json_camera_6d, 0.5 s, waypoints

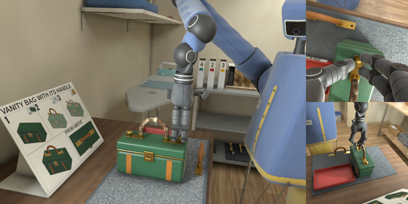R 88 110 850, -4 96 26, -8 26 -96, 7, tips 0 -15 176, 15 15 178, -15 13 177. Camera 496, 5 -96 -27
{"arm": {"position": [0.088, 0.110, 0.850], "rotation": [0.995, 0.065, -0.070, -0.084, 0.259, -0.962], "gripper": 0.007, "thumb": [0.000, -0.015, 0.176], "index": [0.015, 0.015, 0.178], "middle": [-0.015, 0.013, 0.177]}}

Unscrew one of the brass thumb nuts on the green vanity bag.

{"arm": {"position": [0.085, 0.110, 0.850], "rotation": [0.806, -0.121, 0.580, 0.591, 0.242, -0.770], "gripper": 0.000, "thumb": [0.000, -0.012, 0.175], "index": [0.015, 0.012, 0.177], "middle": [-0.015, 0.011, 0.177]}}
